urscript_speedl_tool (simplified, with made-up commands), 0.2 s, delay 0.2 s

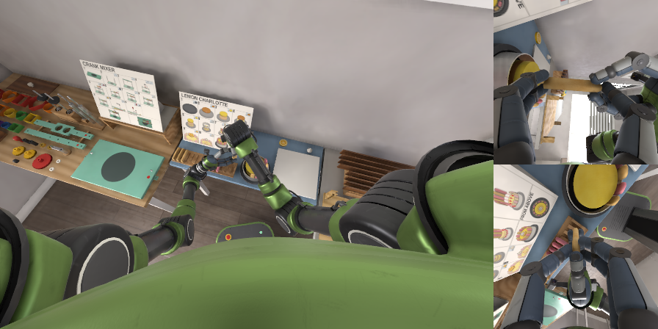R -62 706 402, 0 100 0, 41 0 -91, 7, tips 0 -12 146, 12 12 147, -12 12 147. L -70 742 399, 92 0 40, 0 -100 0, 79, tips 0 48 145, 12 -47 147, -12 -49 147. Base. Camera 933, 0 91 42, 100 0 0

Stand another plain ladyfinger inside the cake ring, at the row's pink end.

right: speedl(in_tool([0.002, 0.001, -0.001, 0.00, 0.00, 0.00]), a=5)
right: rq_move(255)
right: set_thumb([0.000, 0.000, 0.000])
right: set_index([0.000, 0.000, 0.000])
right: set_middle([0.000, 0.000, 0.000])
left: speedl(in_tool([0.000, -0.001, -0.038, 0.00, 0.00, 0.00]), a=5)
left: rq_move(88)
left: set_thumb([0.000, 0.017, 0.000])
left: set_index([0.000, -0.020, 0.000])
left: set_middle([0.000, -0.015, 0.000])
set_base([0.000, 0.000, 0.00])
